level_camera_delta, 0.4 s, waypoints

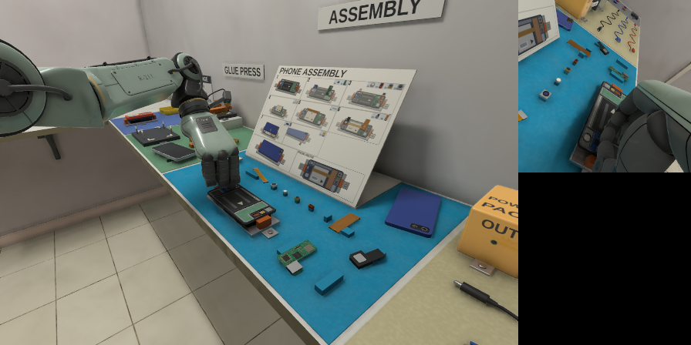R -88 273 510, 0 100 0, 52 0 -85, 0, tips 22 47 128, 25 62 130, 8 52 86, -13 48 76. Camera 301, -2 43 90, 100 4 0

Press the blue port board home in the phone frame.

R501511500500500500500t500501499i500498499m500501497r500501497
